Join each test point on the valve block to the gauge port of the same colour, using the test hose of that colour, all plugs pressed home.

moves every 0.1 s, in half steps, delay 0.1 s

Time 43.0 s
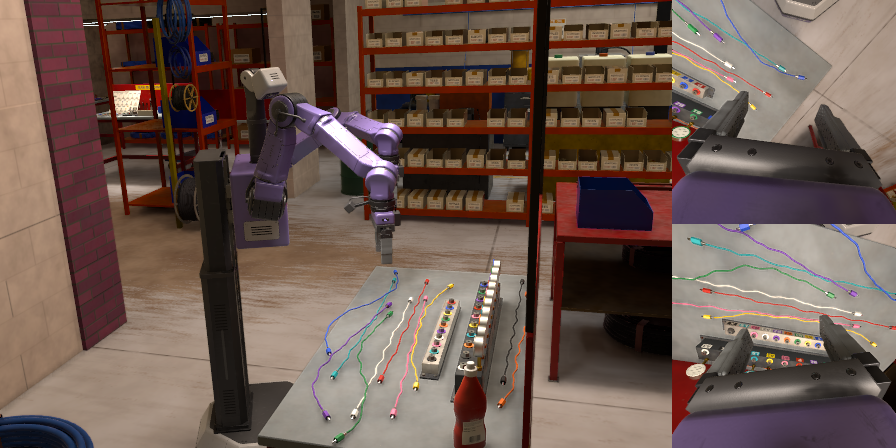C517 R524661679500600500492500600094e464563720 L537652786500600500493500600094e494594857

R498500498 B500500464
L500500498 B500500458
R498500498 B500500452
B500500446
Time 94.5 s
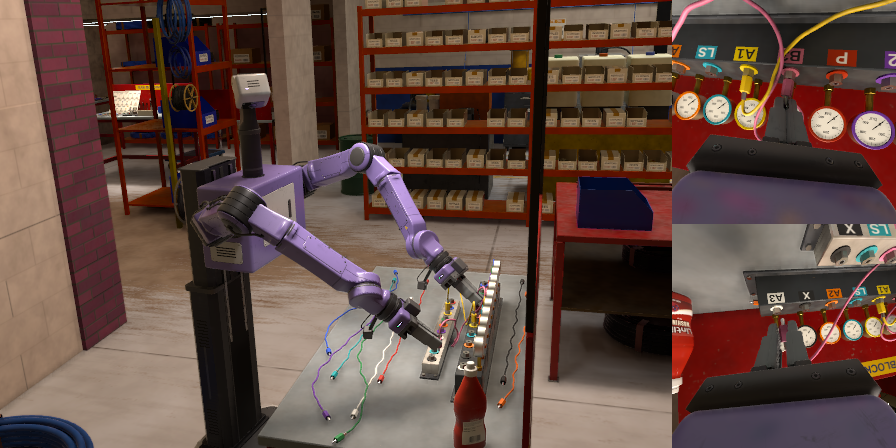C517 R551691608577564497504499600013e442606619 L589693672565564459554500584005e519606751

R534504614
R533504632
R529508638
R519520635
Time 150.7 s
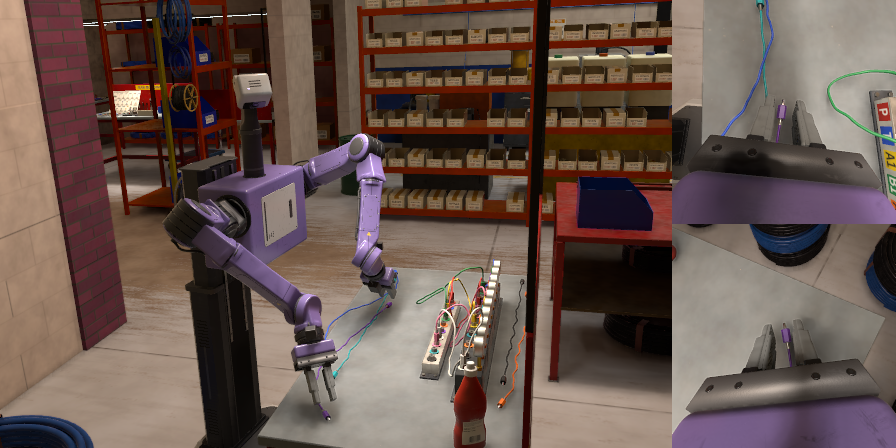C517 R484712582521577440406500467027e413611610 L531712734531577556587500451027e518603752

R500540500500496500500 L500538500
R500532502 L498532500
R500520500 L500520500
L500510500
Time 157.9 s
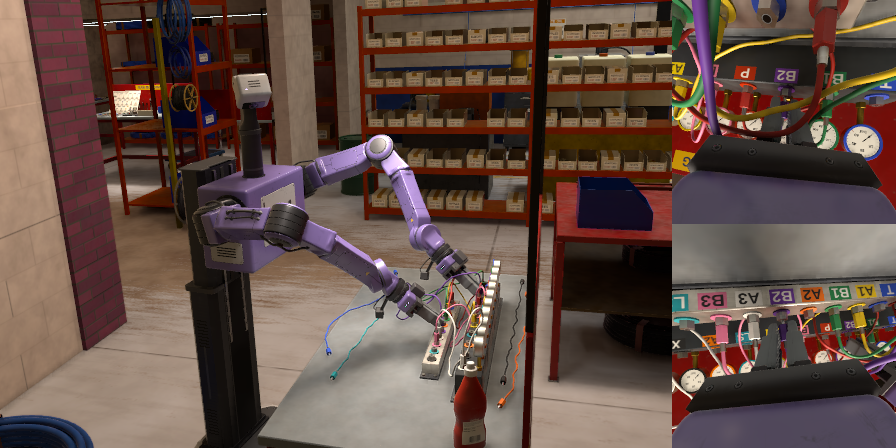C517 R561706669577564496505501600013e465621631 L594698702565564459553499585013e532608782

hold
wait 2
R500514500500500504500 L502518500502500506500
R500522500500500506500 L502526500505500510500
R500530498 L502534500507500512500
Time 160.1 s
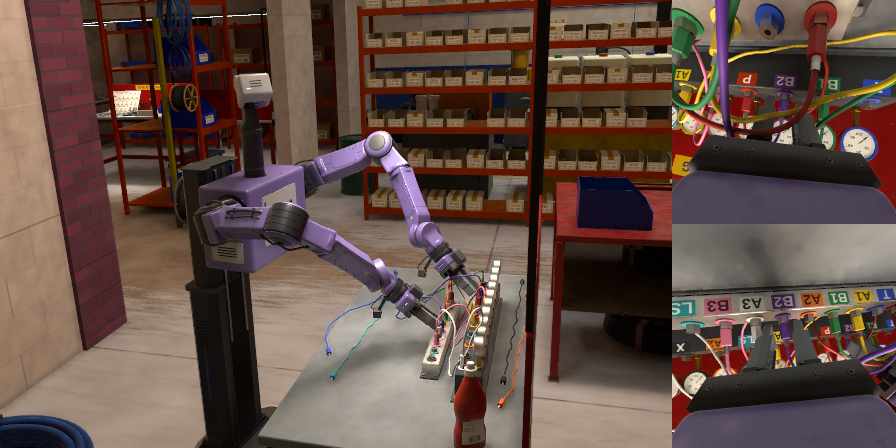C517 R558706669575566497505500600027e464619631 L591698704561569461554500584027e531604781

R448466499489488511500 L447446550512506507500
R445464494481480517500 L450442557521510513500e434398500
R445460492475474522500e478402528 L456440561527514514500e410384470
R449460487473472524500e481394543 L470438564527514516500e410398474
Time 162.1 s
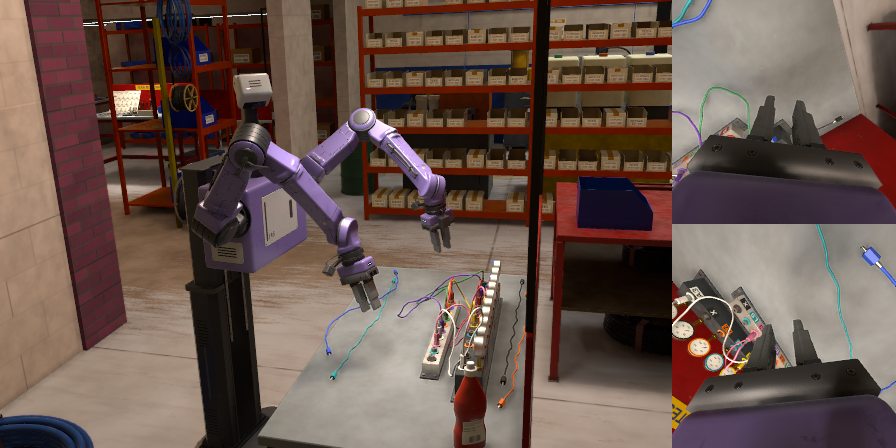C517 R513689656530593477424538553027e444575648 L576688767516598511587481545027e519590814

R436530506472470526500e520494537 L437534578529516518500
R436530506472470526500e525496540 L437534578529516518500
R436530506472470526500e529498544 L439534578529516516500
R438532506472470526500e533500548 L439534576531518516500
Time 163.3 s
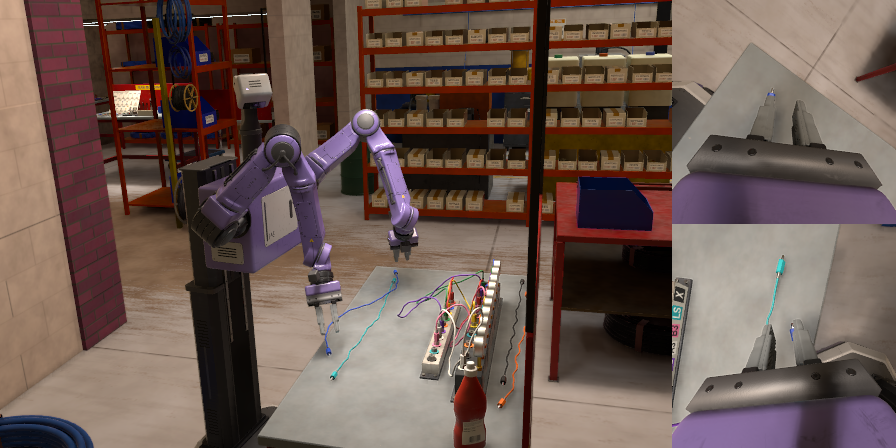C517 R485707659512581442401508490027e464582674 L545707802498581558599496510027e522591808

R492522501485484513500e532536502 L477520514517510509500
R496514500491490509500e519526491 L484512507510506505500
Re511516483 L490506505
R498502500498498502500
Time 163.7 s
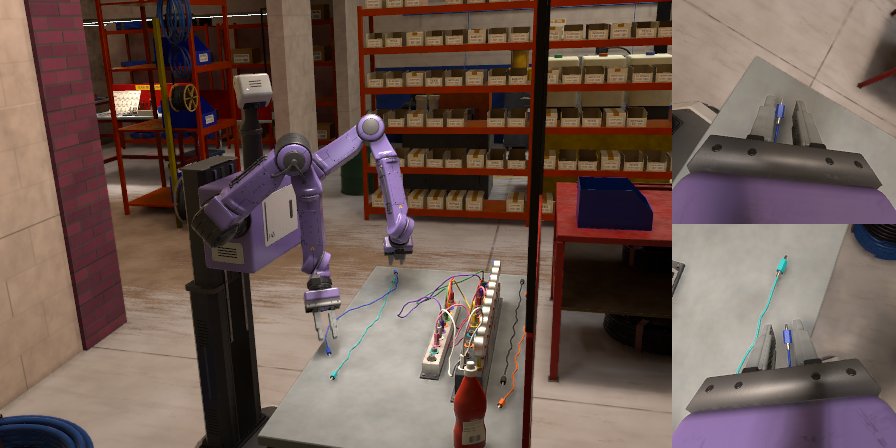C517 R484710659512577437402501482027e468587673 L542710804497577564600499505027e525593803

hold
hold
hold
R500512500500504500500e510514497 L502514500500502500500
R500526502500506500500e519528487 L502526502
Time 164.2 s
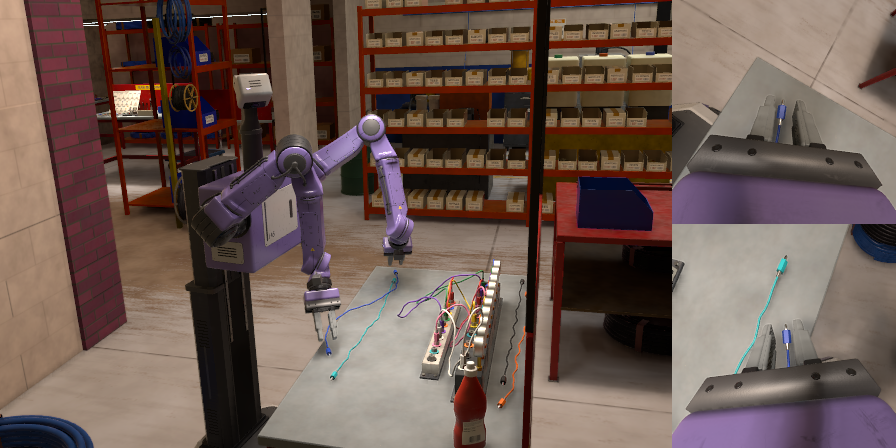C517 R484710659512577437402500481027e469587672 L542710804497577564600499505027e525594803

R500538502498510500500e529546478 L502540502500504502500
R500542500498510500500e529550480 L502542500500504502500
R498540500e527546482 L500538498
R498534500500504500500e521538485 L500530498
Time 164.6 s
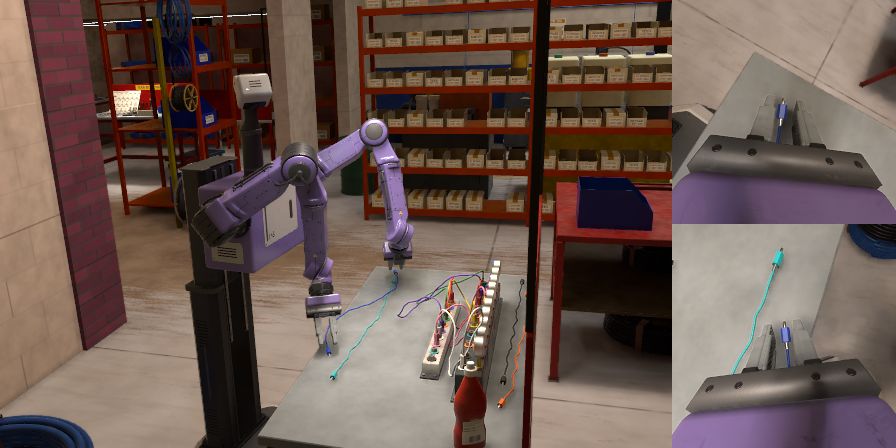C517 R484716659509576436401500487027e474595669 L543716804498576564600500503027e528599801

L498520500
R500510500
R500504500
R500504500500500500473 L500504500500500500473
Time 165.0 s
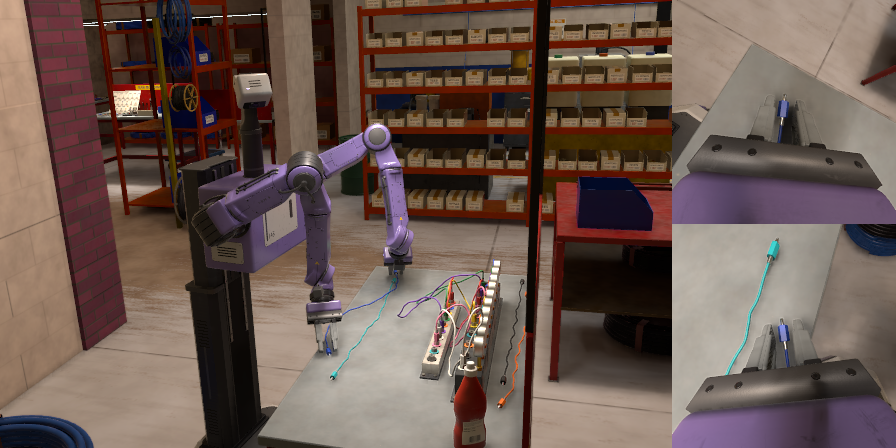C517 R484719659508576436401500488027e475598668 L542719804498576565600500503027e530600800

hold
hold
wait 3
R506492500502500500500 L504492498498500500500
R510480499504502498500 L508480493496498498500e489486519
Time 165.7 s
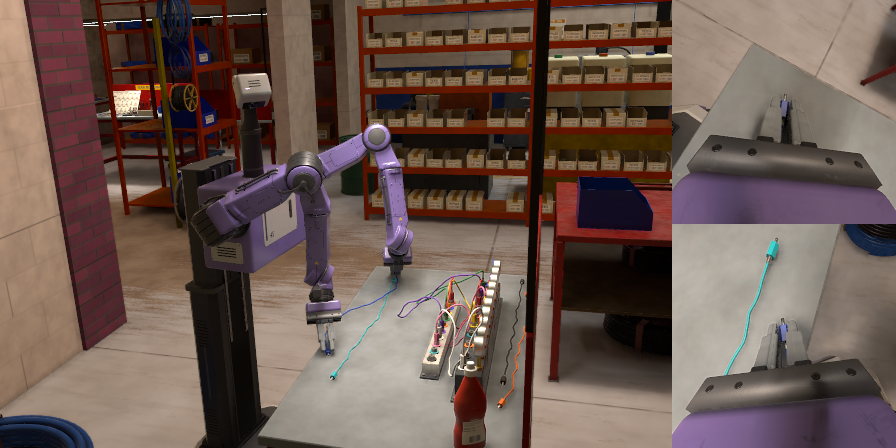C517 R484719659508576436401500488013e475597668 L542719804498576565600500503013e529600800

R516458503510508493500 L515460485490494495500
R520440507517516487500 L519444477481490489500
R533426514525522480500 L526430468475488486500
R545422519528526476500e428438437 L533424460471484482500e450450563
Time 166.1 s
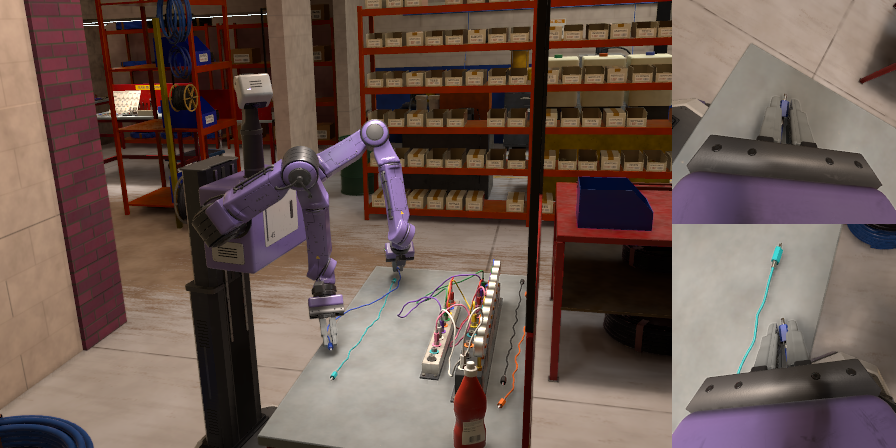C517 R486714660508579439400503491013e471592665 L544714802499579561600498505013e527596804

R560422526530528476500 L541422451469482482500
R570426529532528476500 L547424447467482480500
R578432533532528474500 L550428443467482480500
R581436537532528474500 L552430440465482480500
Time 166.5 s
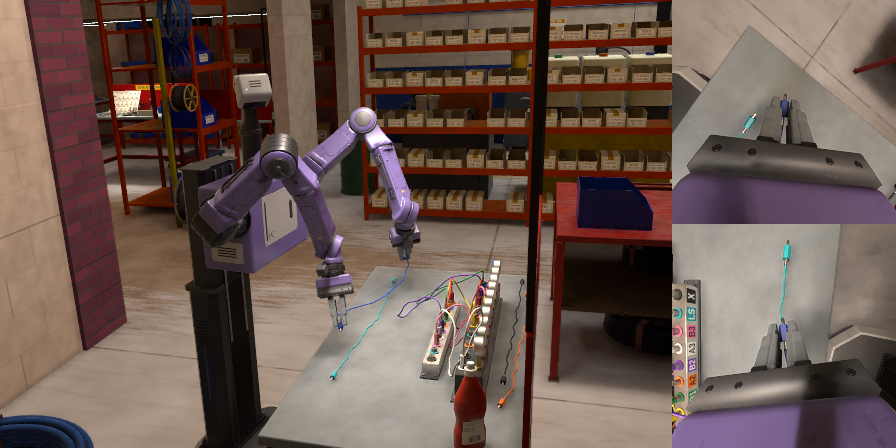C517 R496699664511588454402518511013e457582653 L552700794503590544598488517013e516587816

R585440539532530474500e472494468 L554432438467482480500e470490538
R587444538532530474500 L556434438467482480500
R589446538532530474500 L558434438467482480500
R589448540532528474500 L560434436465482480500
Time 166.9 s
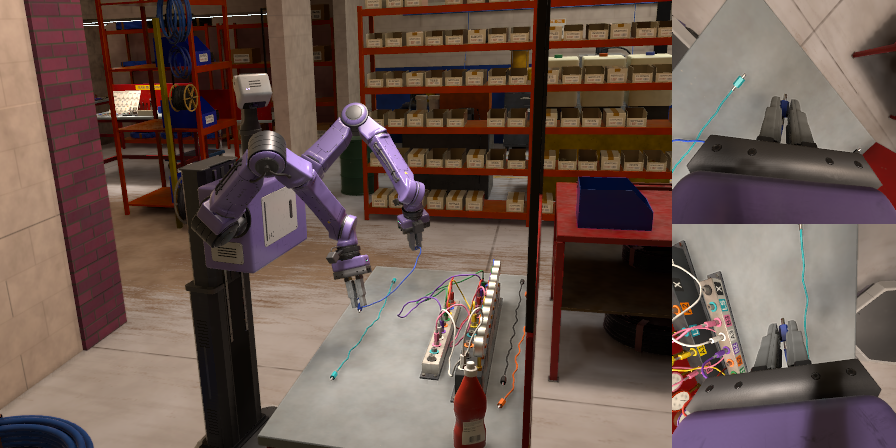C517 R508691670517593466408527529013e454581650 L559690785509595529594482529013e512586821

R591448542532528474500 L560434436465482480500
R591450544532528474500e505510492 L560436434465482480500e493502512
R593454546534528474500e512512495 L562440432467482480500e499504508
R593460550534528474500e518514501 L563444428467484480500
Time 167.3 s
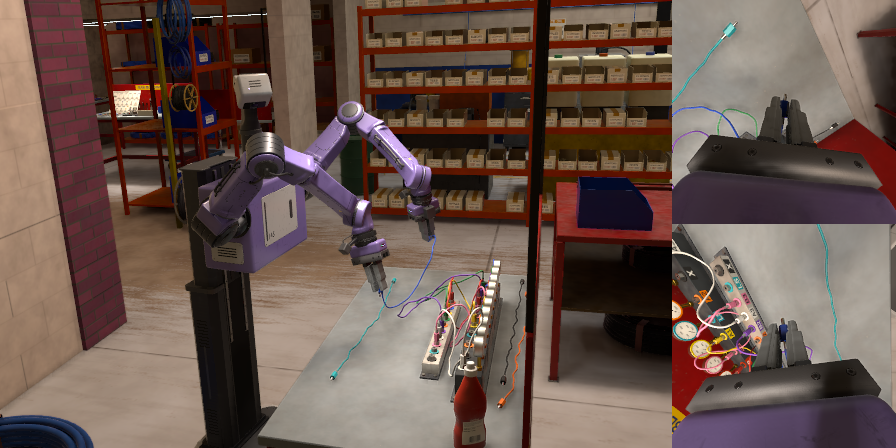C517 R523682677526594480419533549013e453581648 L569679774518598511588479542013e510585823

R594464552532528474500e523512511 L565450426467484480500
R594468556532530472500e527512520 L565454424467482480500
R592474558532530472500 L567460421465482480500
R594478562532528472500 L567466417465482478500
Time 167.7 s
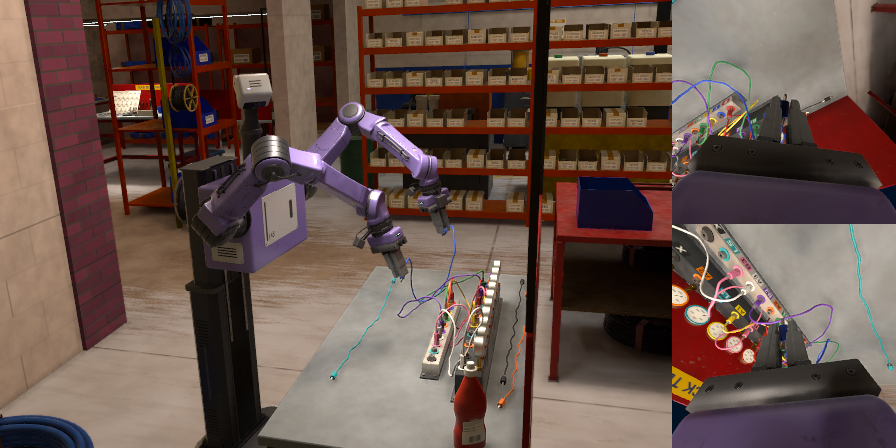C517 R541675686539592494436532570013e458584651 L581669761530595493580479556013e512586821

R594484564532528474500 L567474415465482478500
R594488564532528474500 L566482413465482478500
R592494564534528474500e542520553 L566492411465484480500e529506450
R590502564532528472500e542522559 L566500411466484478500e528508444
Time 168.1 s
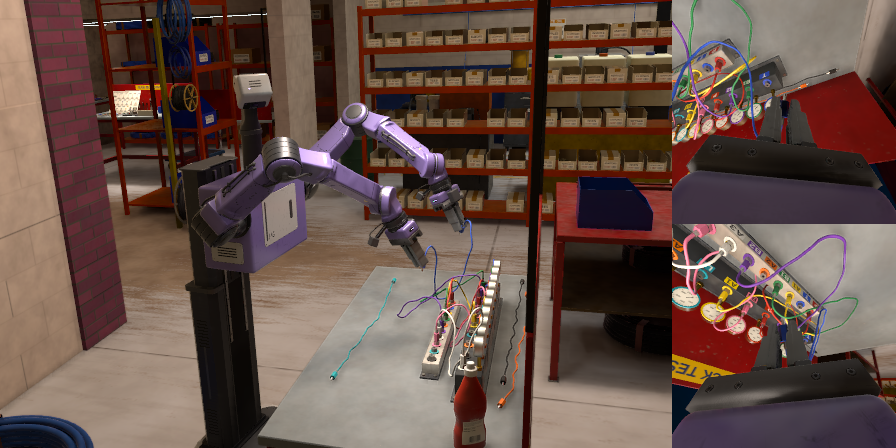C517 R555672696550587501451527583013e463586656 L591665749541589481572482567013e515586816

R588516560532528472500e543524571 L561518418466482478500e528504432
R580532551530528474500 L551536426466482478500e519496417
R556544532527524476500e528516586 L533548448471486482500
R531550514523520480500e516508585 L516552469475488486500e501486418
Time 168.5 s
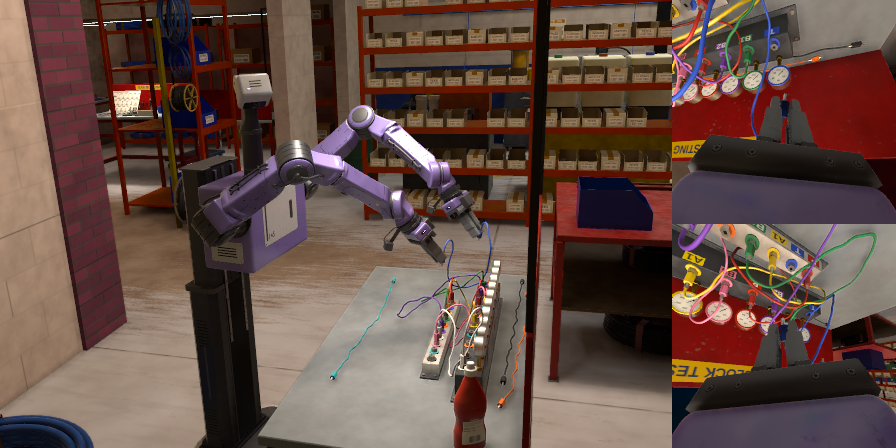C517 R571675706564576508471515595013e471591670 L603668734555577468561488578013e520586802

R508554499519516485500e510506563 L501552486481492489500e507500453
R498558496517514489500e517522515 L493558490483492491500e527536508
R496568496515512489500e529554452 L495566492484494493500e548580561
R502574498515512489500 L502568494483492491500e555604581
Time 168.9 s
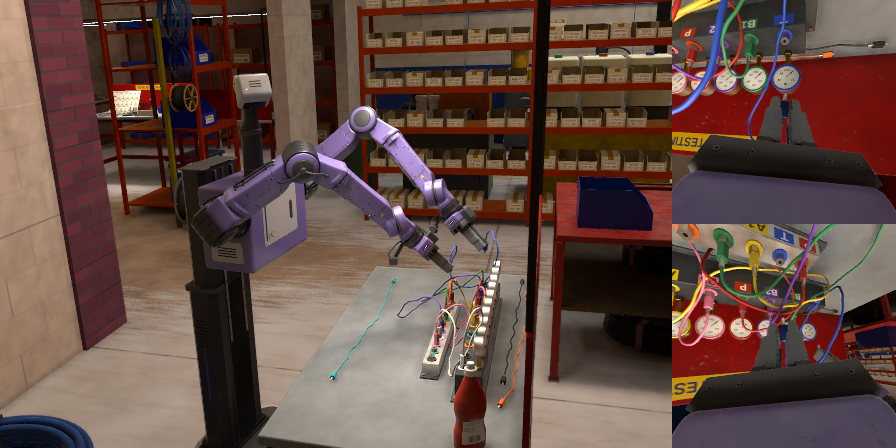C517 R573682707571570509481507598013e473592677 L604676731561571464557493582013e521587796

R504570498 L506564498488494493500
R502558498506506494500 L504554500
R498542500 L500540500
R496530500 L498528500
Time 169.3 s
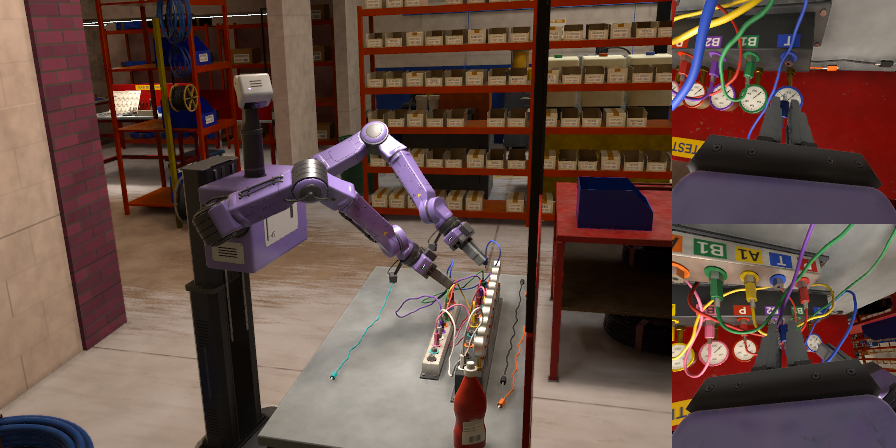C517 R574694707575566509486502599013e478604667 L604687730565565461554497584013e529601807

R500518500 L500518500
hold
R500506500
hold
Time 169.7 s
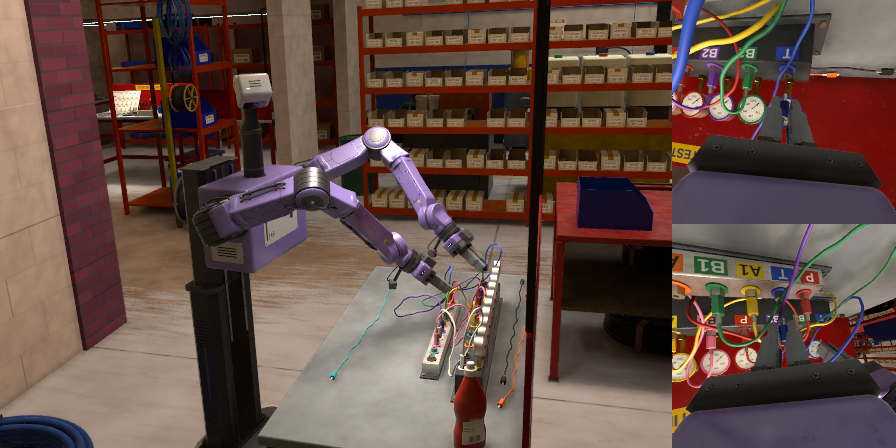C517 R573698707575565509487502599013e479608665 L604691730565565461554497584013e530605808

hold
R500500500
hold
hold
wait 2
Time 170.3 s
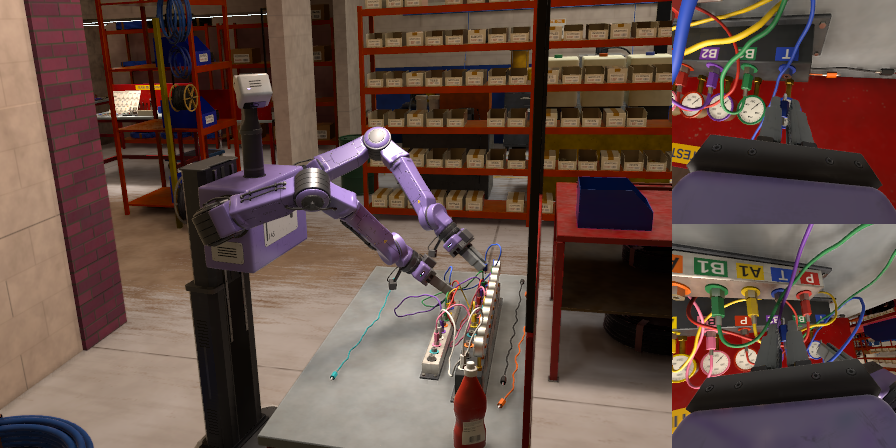C517 R573698707575565509487502599013e479608665 L604691730565565461554497584013e530605808

hold
R500486500502500500500 L498500500498500500500
R500470502504500500500 L496500498496500500500
R497460512
R494462524 L498502498
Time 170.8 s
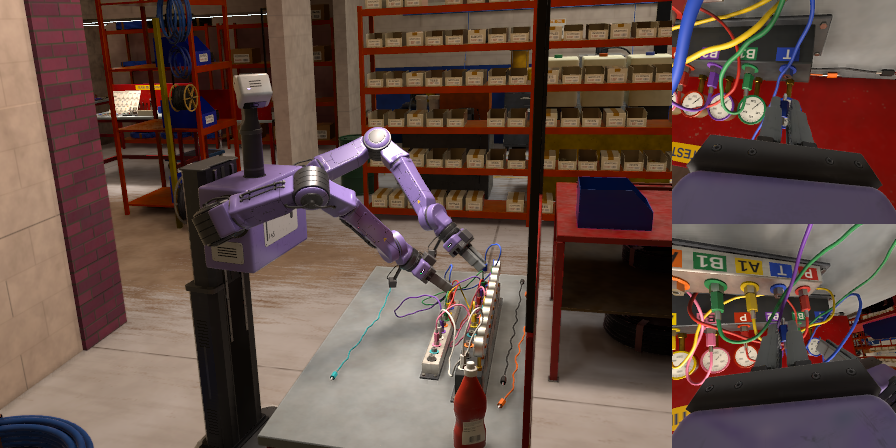C517 R573695707575565510487500599013e478605665 L604691730565565460554498584013e530606809

R490482535 L500504500
R492506537 L500508500
R495528522 L500510500
R500540504 L500510500
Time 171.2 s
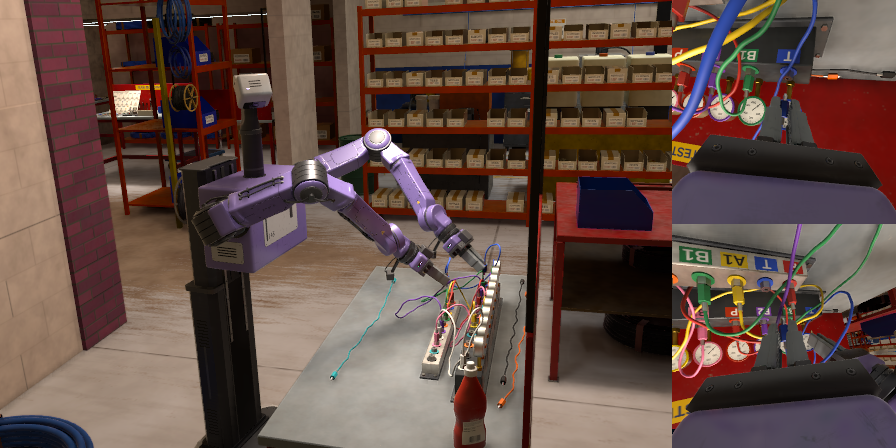C517 R572693712575565510487500599013e478603668 L604692730565564460554498584013e531607809

R505540484 L500512500
R508536471 L500512500
R508532467 L500514500
R506528470 L500514500
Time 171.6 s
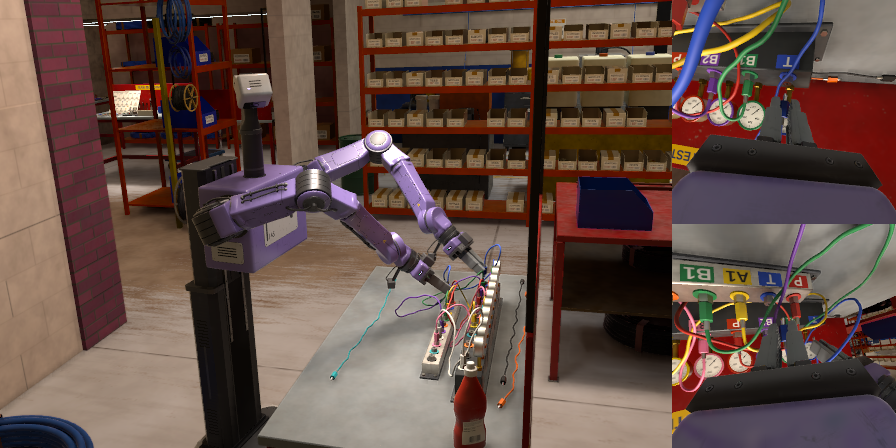C517 R573700709575565510487500599013e480610665 L604694730565564460554498584013e531609809

R503524480 L500514500
R501520488
R500514496 L498506500
hold
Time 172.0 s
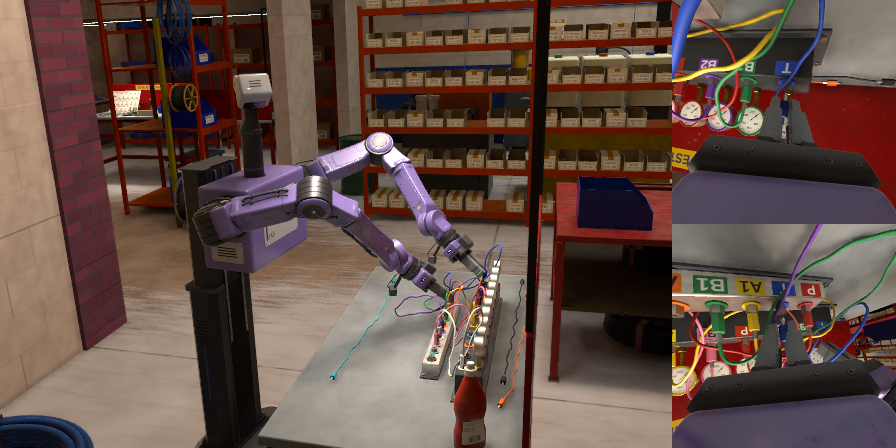C517 R573704707576565510487500599013e480613663 L604696730565564460554498584013e532610809

hold
hold
R500506500 L500508498
R500512500 L500514498
R500518500 L500518500
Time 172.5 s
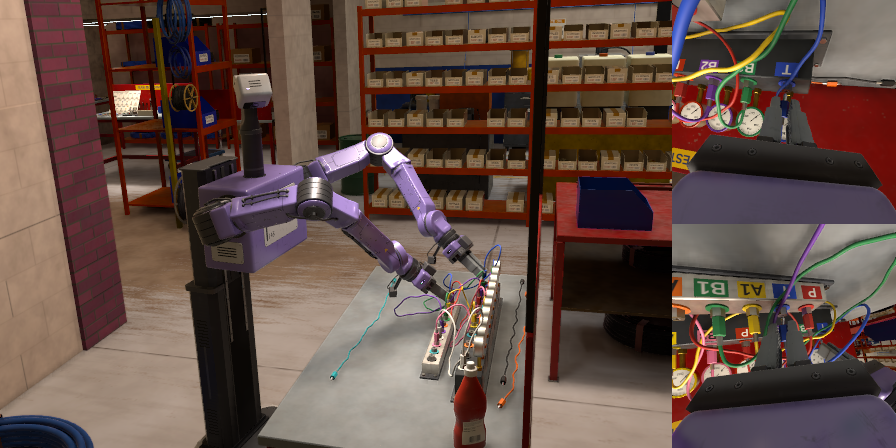C517 R573704707576565510487500599013e481614663 L603697730565564460554498584013e532611809

R500518500e505510508 L500518500500500502500
R500514500e502506506 L500514500
hold
hold
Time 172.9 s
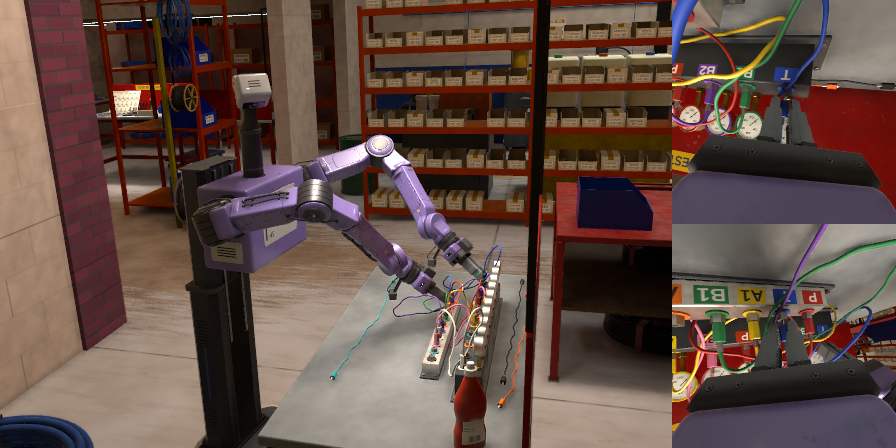C517 R573706707576564510487500599013e481615664 L604698730565564460554498584013e532613809

hold
hold
R500518500500500504500 L500518500
R502526498500500506500 L500526500502500504500
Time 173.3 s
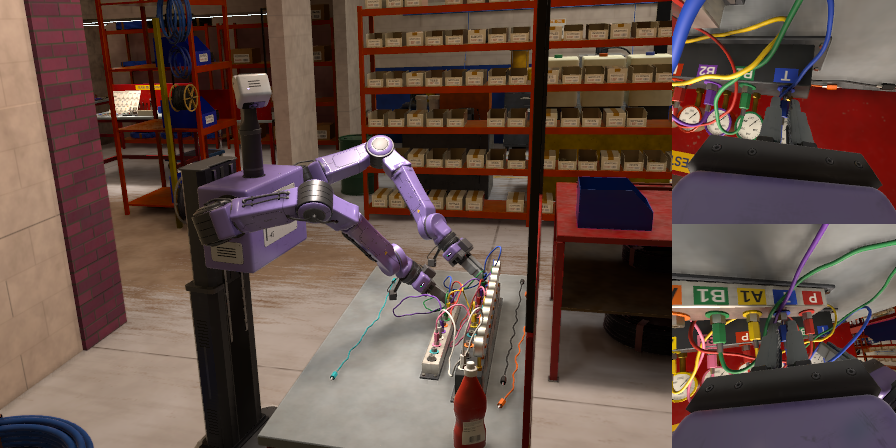C517 R573706707576564510487500599013e481615664 L604698730565564460554498584013e532613809

R502534498501500508500 L502534500502500506500
R502538498 L502540500505500508500
R502538498
R502532498499500508500
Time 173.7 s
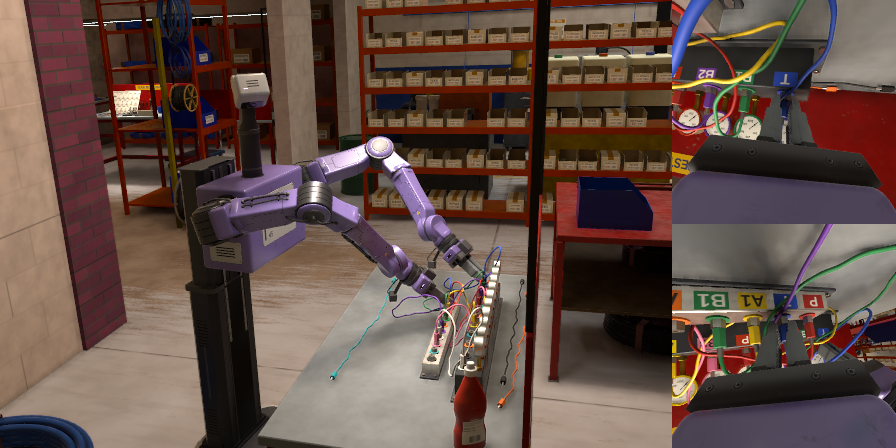C517 R573708707576564510487500599013e482617664 L604700730565564460554498584013e533614808

L502532502
hold
hold
hold
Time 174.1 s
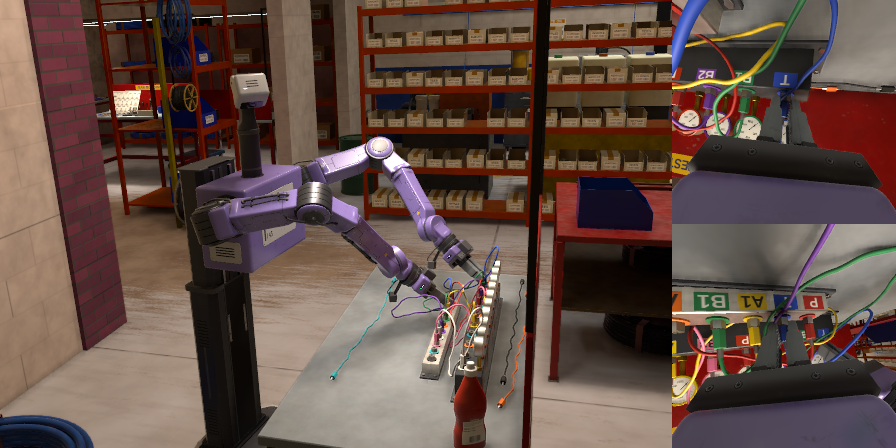C517 R573708707576564510487501599013e482617664 L604700730566564460554498584013e533615808

R502530498
R502526498501500508500 L502528500
R502514500500500504500 L500514500502500504500
R500504500500500502514 L500504500500500502514
R500502500 L500502500
hold
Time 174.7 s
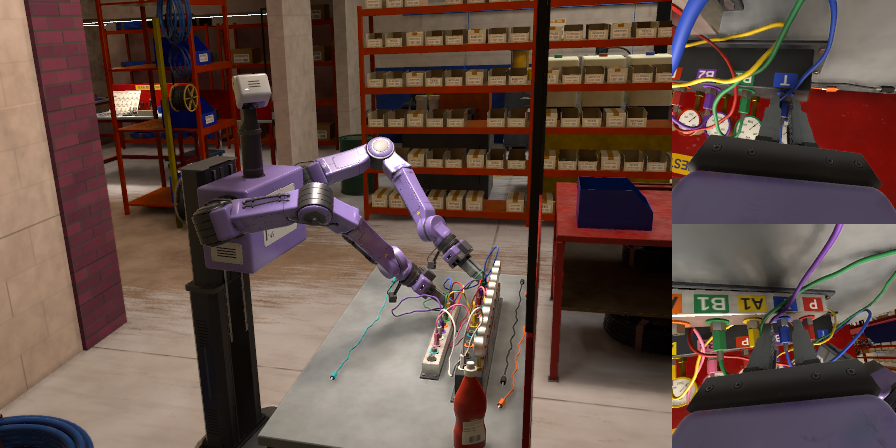C517 R573708707576564510487500599027e481617664 L603700730565564460554498584027e533614809

L500494498
R496498496500500502500 L496494500
R488494497500500504500 L492494503502500504500
R476488496500500506500 L485492511504500506500
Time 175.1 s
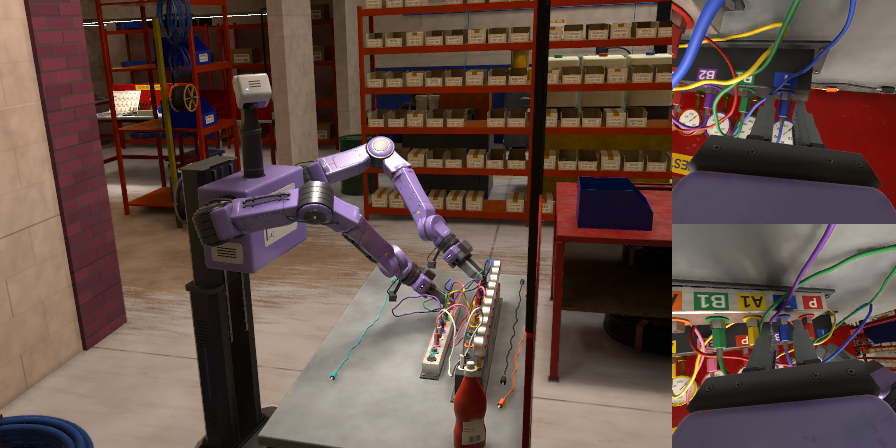C517 R573707707575565510487500599027e481616664 L603700730565565460554499584027e533613809

R459476493498500506500 L473482518e487464509
R445464488496498504500 L462472525506500502500
R435450480486494503500 L456464533514502497500
R430440473476490502500 L456458539524502494500
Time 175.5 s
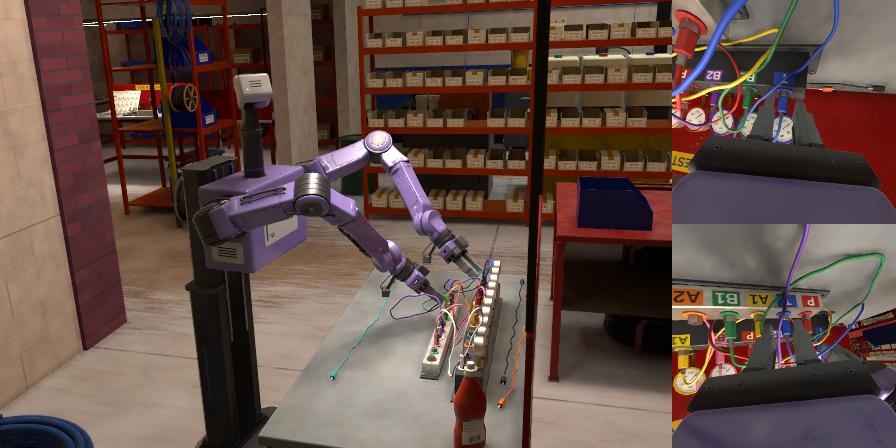C517 R566703705574567510486501599027e479610662 L599696733564567462554497584027e531609811

R433432462464488500500e453394523 L461454545534502492500
R439430452456488501500e449390543 L465450550539502489500
R446430439452490503500 L469448554544504491500
R451434429450492505500 L474446558546504497500
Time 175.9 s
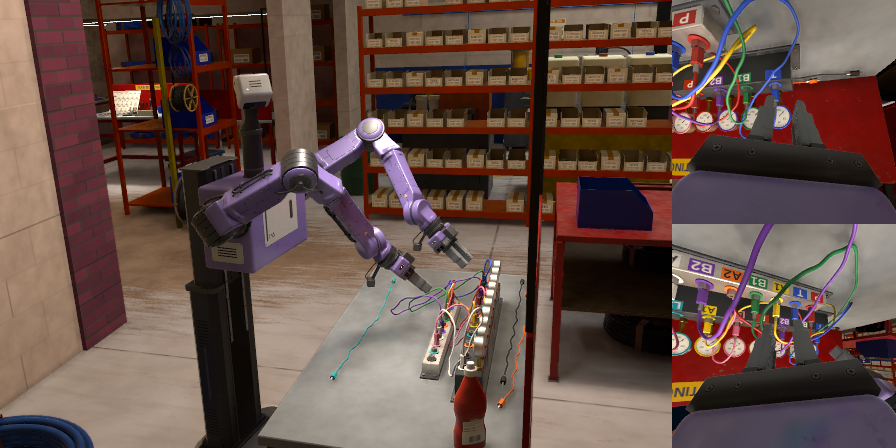C517 R554691698573568499479523595027e470590665 L592688741567570475555477580027e524595811

R458444417450498509500 L480446557546508503500
R462458404451502511500e454440559 L482446559547510507500
R467474396451504515500e467460544 L482448559545512511500
R469486392453504521500e479480513 L478460562545514513500
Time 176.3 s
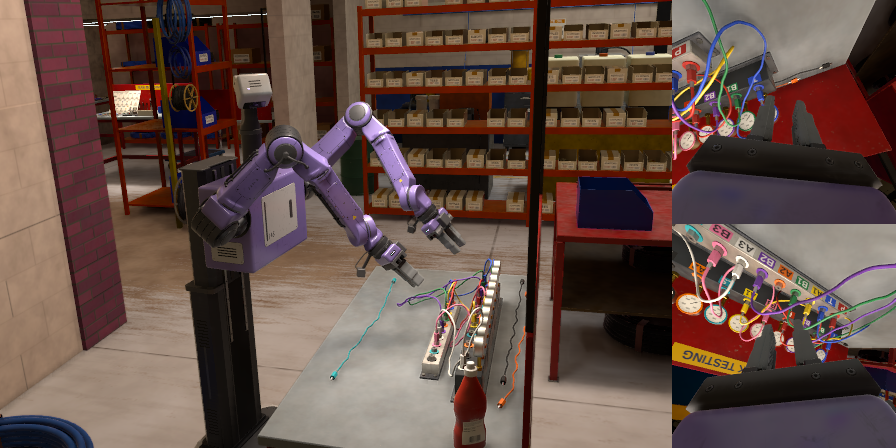C517 R549683686570569483476544586027e463580673 L589680750565575488559461571027e517583806

R473498392456504525500e490492503 L470486558543514515500
R473506390458504529500e498498498 L459514553543516515500
R469512392460504533500e502502502 L449534547543518515500
R463514396462504535500e504504498 L443542544543518515500
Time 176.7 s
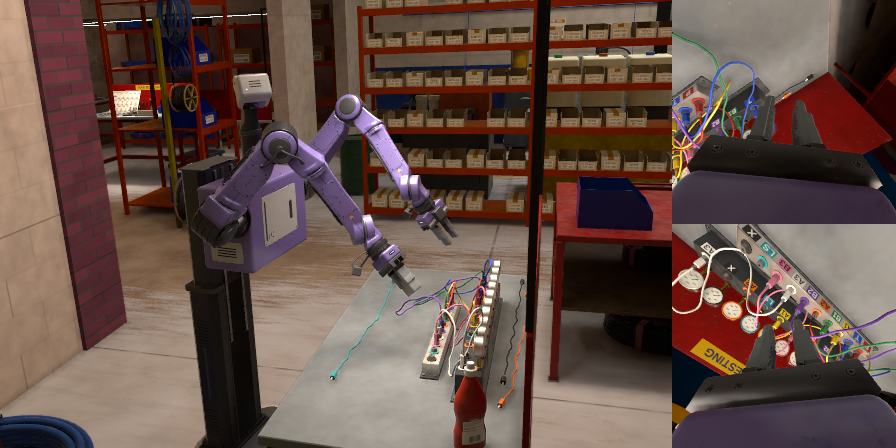C517 R543683665558572462469562572027e460578674 L582679760557582504569450552027e509576802

R451518401466500538500 L440542540541518517500
R442522406471498540500 L438540538541518517500
R434526412475496544500 L436540538539518519500e504500476
R427528421477496544500 L436540538539518521500e507502478
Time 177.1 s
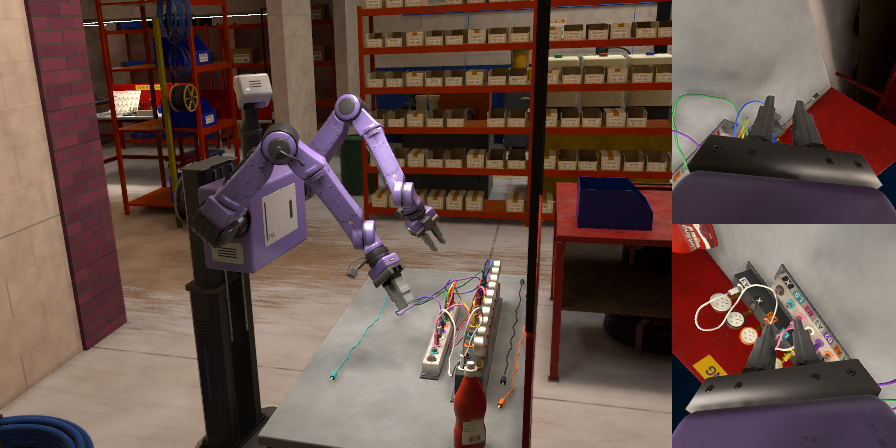C517 R535687649542575449454566560027e461579671 L572685767550585518578447532027e509575798

R419528429479496545500 L436540538537518522500e509504477
R414530436481494547500 L436540538538518524500e510506473
R410530442483494547500e503506482 L434538538536518524500
R406532446487492549500 L434540536536518526500
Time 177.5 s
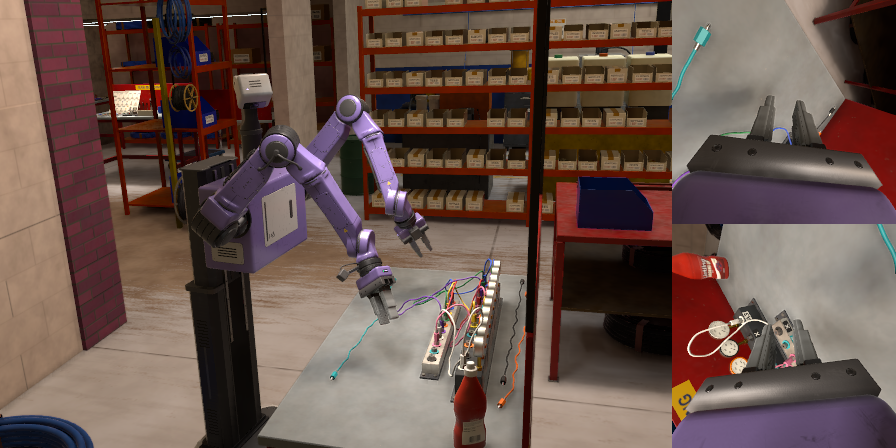C517 R521691638524578442436558551027e460580666 L561692773542585531587453512027e510576794

R405534450489492549500 L436540536534518526500
R405536454493492549500 L438542536534516528500
R405540456495494548500 L438544536532516530500
R407542462497494550500 L442544534532516532500e530532472
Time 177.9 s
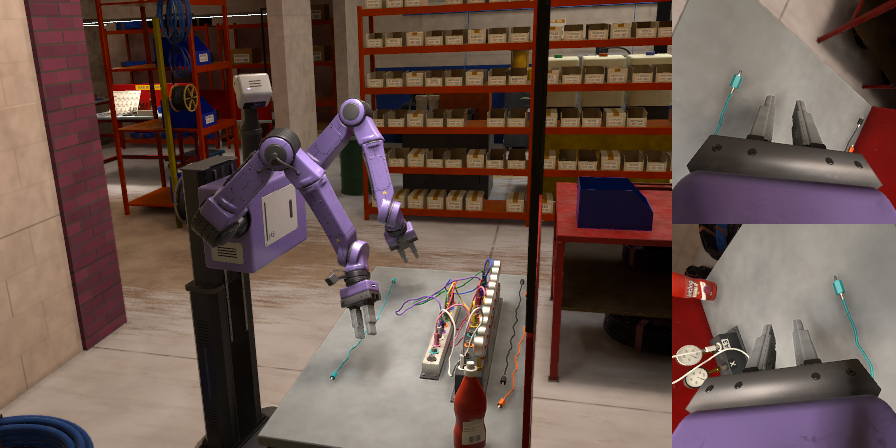C517 R505697630505578438420540545027e461581662 L551699779532584544594466495027e513578788

R412546472501494550500 L446546530530514532500
R423546481503492550500 L454544525530514532500
R439546494505490546500 L461540523528514532500
R456544503507488540500e522540472 L469534518524512530500
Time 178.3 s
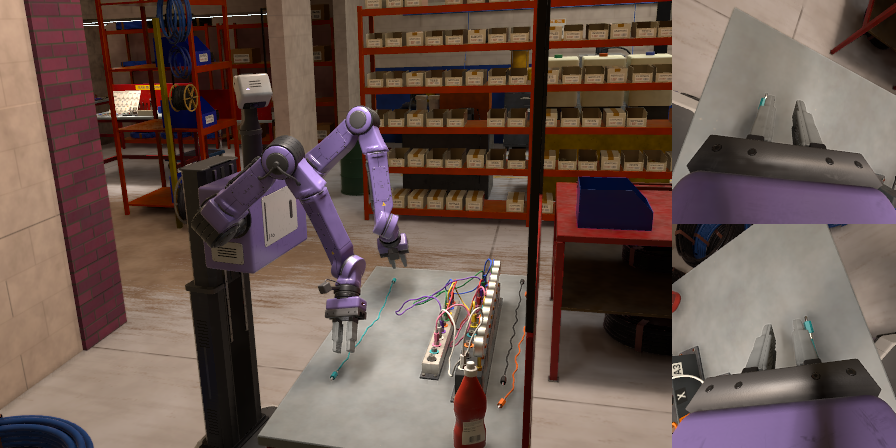C517 R492705626485578439410515541027e464586657 L543706784521580556597486483027e519585783

R470534508506490532500 L479526511518510525500
R481524509505494522500 L486518507513506515500
R488514505503496512500 L492510505
L494504502504502504500
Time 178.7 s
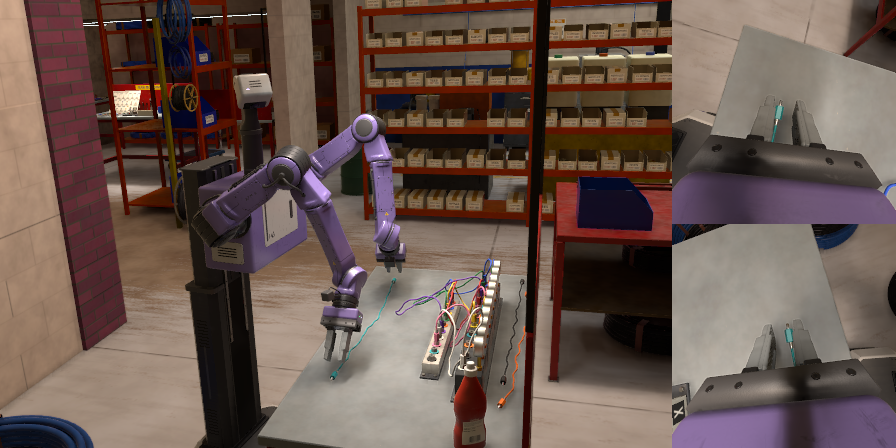C517 R488709627477577440407501537027e466590655 L540710785515577562597499478027e522589780

L498500502500500502500
hold
L500500500
hold
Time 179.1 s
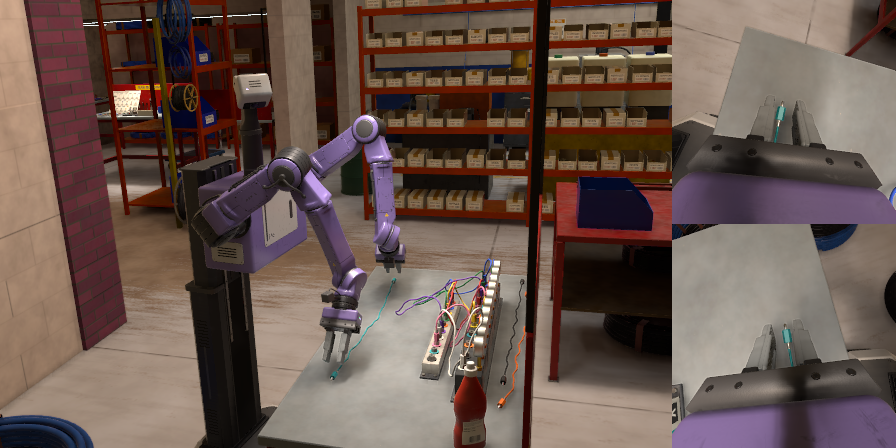C517 R488710627476576440407500536027e467591654 L540710786514577562597500477027e522589780

hold
R500512500 L498512498500504500500
R500526500 L498524496500506500500
R500538500500498500500 L500538496500510500500e517530483
R500542500 L500542498500510500500e519534481
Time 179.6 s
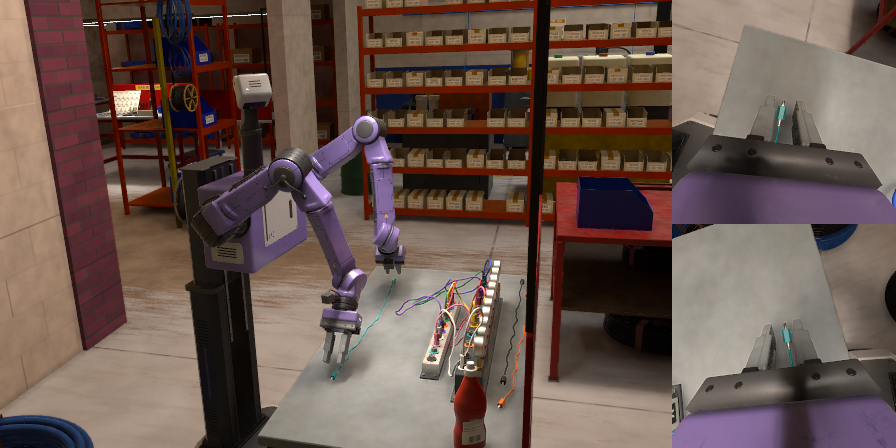C517 R488712627476576440407500537027e468594655 L539712785516577562597500475027e523592778

R500538500 L502538500e517532485
R500532500 L500530500e513528487
R498520500 L500518500
R498510500
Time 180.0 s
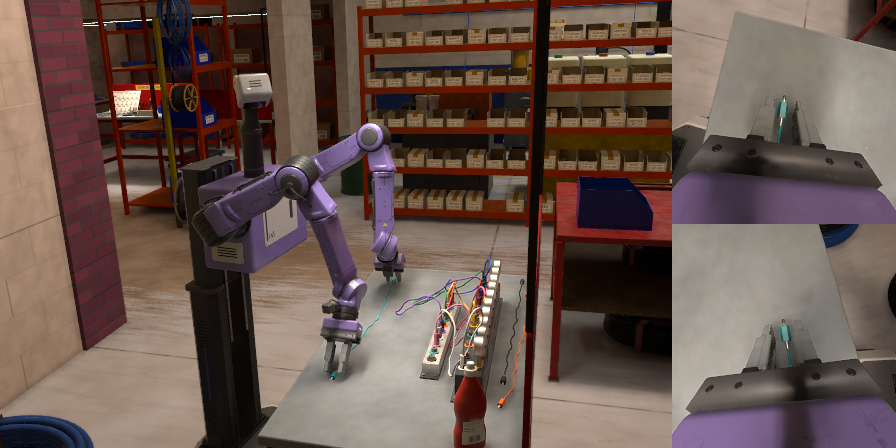C517 R488719627477576440407500536027e471598655 L540718785518577562596500472027e526596776

hold
R500504500500500500473 L500502500500500500473
hold
hold
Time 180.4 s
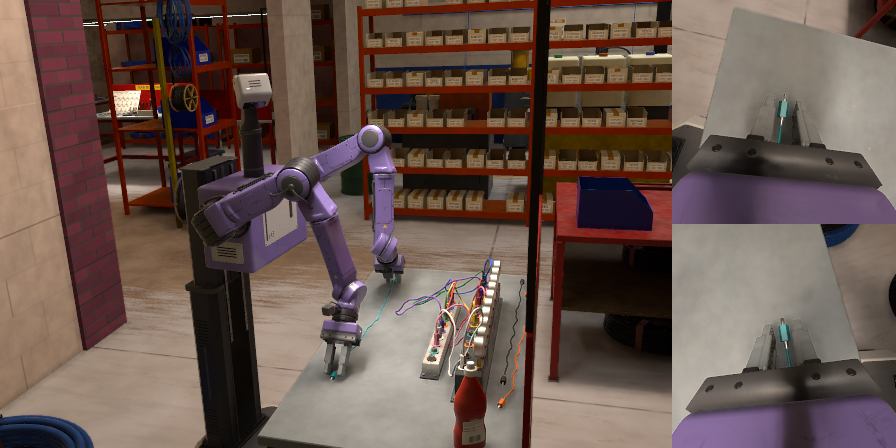C517 R487719627477576440407500536013e472598655 L539719785518577561596500472017e526596776

hold
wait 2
R498488502502500498500 L496486498498500498500
R497472508506504494500 L492466495494496498500
R495444520511510485500 L485434487484490495500
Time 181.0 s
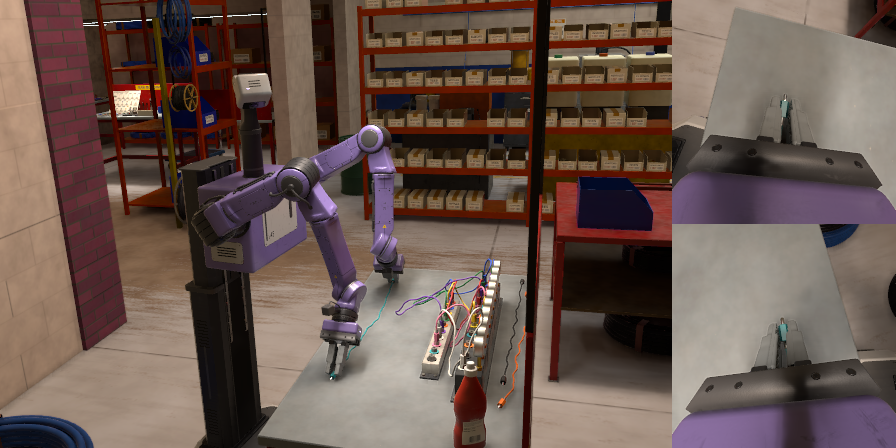C517 R487719627477576440407500536013e471598655 L539719785518577561596500472013e526596776

R496422532517516477500e431420481 L480410475471484492500e447412580
R507408546520520471500e414414478 L487394457463480488500e434406597
R521404553522522468500e408420476 L498392440459476489500e430420601
R540408560524524468500e413434482 L513396421459476489500e436438586
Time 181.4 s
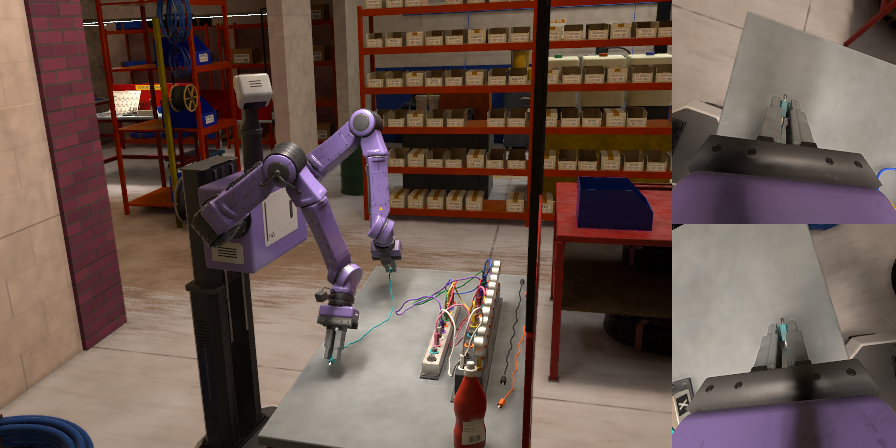C517 R487708632482583447410507543013e462586653 L537706781518584552597492479013e518583786

R554412561526524468500e423448483 L524400410459474489500e443456572
R564418564526524466500e433462486 L532406404461474487500e454468555
R568422566526522466500e443472486 L535408399461474487500e463478541
R572424565526522466500e453480489 L535410399461474487500e470484528
